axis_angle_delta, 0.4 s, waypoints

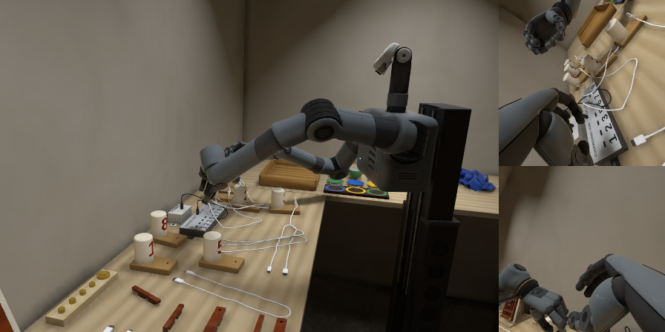R 596 -101 255, 33 87 -37, 82 -8 56, 34, tips 17 22 123, 26 72 124, 6 72 124, -13 40 66. L 690 47 147, 29 -11 -95, 9 99 -8, 14, tips 17 -25 108, 26 -68 109, 6 -44 74, -13 -40 66. Base. Camera 556 1277 607, -1 -97 -26, -100 0 3

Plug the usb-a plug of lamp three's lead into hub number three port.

right position: -0.5 -0.2 0.3; rotation: 0.25 -0.94 -0.24 0.3; gripper: 3.4; thumb: 0.0 0.0 0.0; index: 0.0 0.0 0.0; middle: 0.0 0.0 0.0; ring: 0.0 0.0 0.0
left position: -0.5 -0.1 0.4; rotation: 0.33 -0.94 0.04 0.4; gripper: 1.4; thumb: 0.0 0.0 0.0; index: 0.0 0.0 0.0; middle: 0.0 0.0 0.0; ring: 0.0 0.0 0.0
base: -0.1 0.0 -0.2
